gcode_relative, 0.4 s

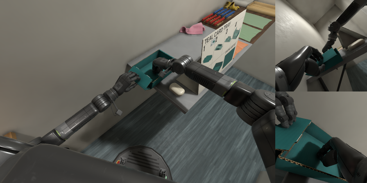R 609 42 816, 17 19 -97, 62 74 25, 0, tips 10 44 119, 21 48 125, 3 52 125, -13 51 122, -27 53 109. L 478 129 844, 72 -46 -52, -43 29 -85, 20, tips 15 -35 122, 21 -71 125, 4 -71 124, -13 -74 121, -27 -76 109. Base. Head 14 52. Camera 97 19 1337, 54 15 -83, 24 -97 -2

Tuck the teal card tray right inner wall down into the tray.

T2 G91 G1 X1.4 Y-0.4 Z5.5 A-1.4 B-1.9 C0.0 S45.4
T2 M100 (thumb) -0.1 21.7 2.7
T2 M100 (index) 0.0 -7.9 0.9
T2 M100 (middle) 0.0 -11.1 1.7
T2 M100 (ring) 0.0 -6.9 0.1
T2 M100 (little) 0.0 -5.9 0.1
